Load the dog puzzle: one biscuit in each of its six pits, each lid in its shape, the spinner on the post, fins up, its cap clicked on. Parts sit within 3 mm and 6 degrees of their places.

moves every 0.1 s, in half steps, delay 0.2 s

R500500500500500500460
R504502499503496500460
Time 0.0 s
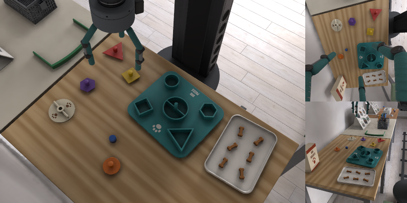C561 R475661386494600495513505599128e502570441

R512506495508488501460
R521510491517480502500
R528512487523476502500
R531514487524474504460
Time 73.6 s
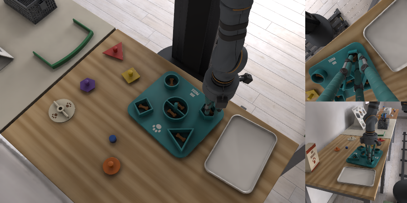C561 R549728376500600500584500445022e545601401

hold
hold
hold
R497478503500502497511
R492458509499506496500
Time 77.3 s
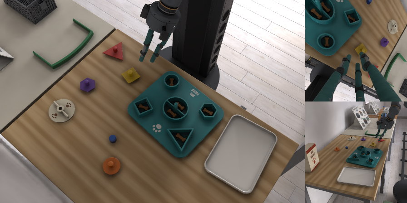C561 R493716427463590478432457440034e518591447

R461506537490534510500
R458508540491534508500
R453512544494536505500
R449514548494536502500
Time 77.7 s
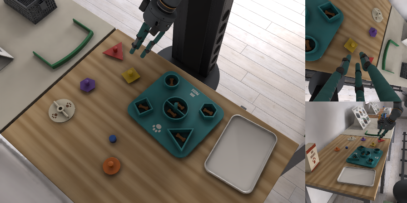C561 R485717434450585482424447463034e522596447

R449516548496536501500
R455516545497534500500
R466514534497526500500
R477510522498516501500
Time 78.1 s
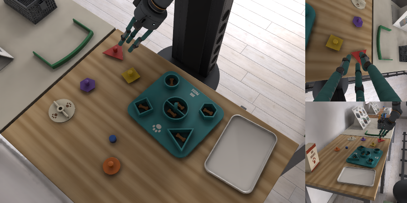C561 R474720444445583492418444487034e516600447

R490504510498508501500
hold
R500500500
hold
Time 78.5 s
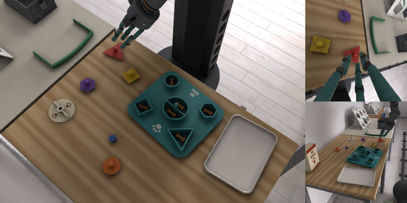C561 R468722450444583499417444500034e511602447

R494506499
R483520498
R475530498
R475530498
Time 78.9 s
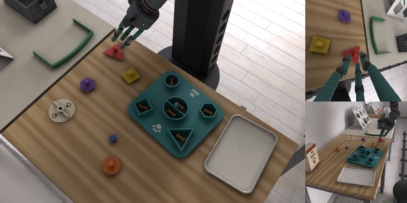C561 R468723450444583499417444500034e511603447

R480526498
R484524500
R487520500500500500466
R492514499
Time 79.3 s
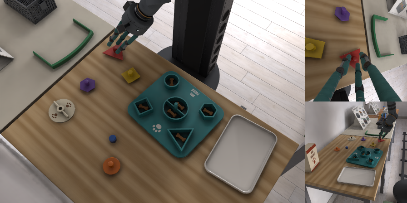C561 R463730449444583499417444500034e506609445

hold
R500502500
hold
hold
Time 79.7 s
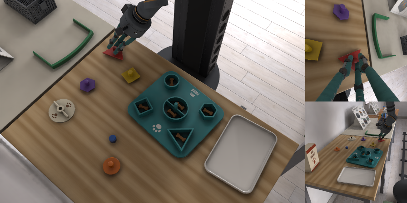C561 R461732449444583499417444500022e504613445

hold
hold
hold
hold
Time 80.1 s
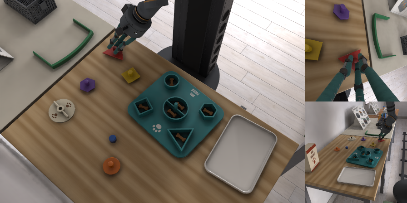C561 R461732449444583499417444500021e504613445

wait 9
R502476496500498500500
R505454493500494500500
R505460491500484500500
R505478491501470502500
R507488489500464500500
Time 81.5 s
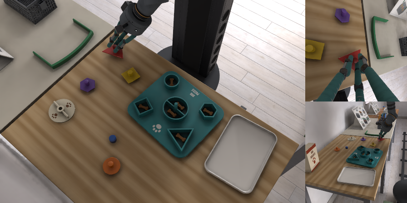C561 R462727448444583498417444498021e504607446

R509490485500464500500
R509490485500462500500
R510488484500462500500
R510488484499464498500
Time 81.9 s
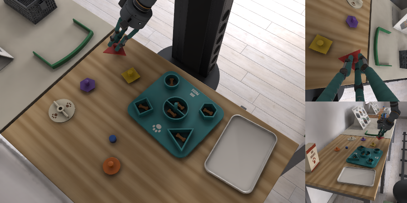C561 R463724446446583484420444478021e504604452

R510490484499464498500
R509490485500462500500
R510490484500462500500e471488531
R510490484499462498500e464488538
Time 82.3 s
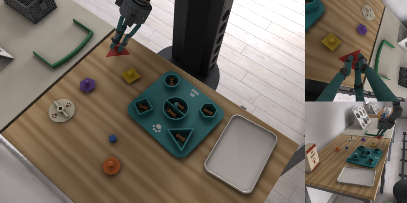C561 R465721442452583470430444457021e501602457

R510488484499462498500e462488539
R509488485499464498500e461486535
R509488485500464500500e463486528
R509490485502462499500e459488529
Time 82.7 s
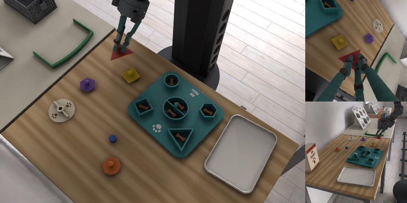C561 R467719439463582457445443438021e494600464

R509492485500462497500e455488530
R509490485499462498500e458490527
R510488484499464498500e463490521
R511492485500464500500e465490521
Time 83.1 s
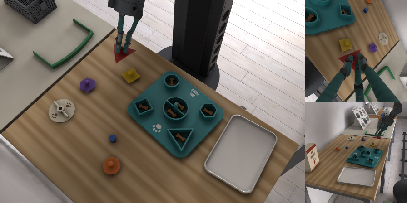C561 R470717436476583449464444425021e486597470

R511492485500462500500e464492519
R511492485500462500500e463492512
R510492484499462498500e462492508
R512492483499464498500
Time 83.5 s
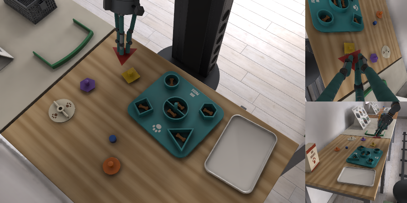C561 R472715432491582444487443419021e479595474

R511492485502464499500
R513494484500462500500
R512494483500464500500
R515494480500476500500
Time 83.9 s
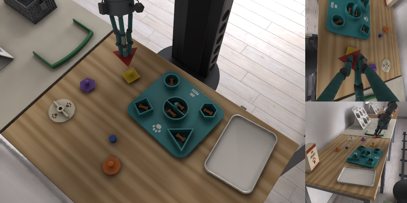C561 R474713429507582444510443418021e472593474

R516492476500490500500
R521492469500510500500
R522492464500528500500
R522492461500536500500
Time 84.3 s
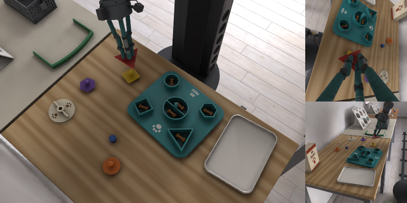C561 R477712425517583446525443421021e469592471

R522494458500538500500
R522496458500538500500
R525498458498538501500
R525498458498538501500
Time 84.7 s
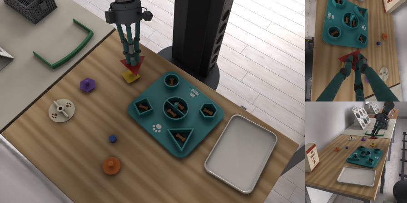C561 R483710415503583444502444417021e486591465

R525500458501538502500
R524500457501538502500
R526500456498538501500
R526500456498538501500
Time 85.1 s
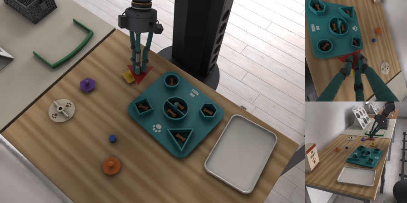C561 R487710407489583445481444419021e496592462

R525500458500538503500
R525500458501538502500
R524500457501538502500
R524500457500538503500
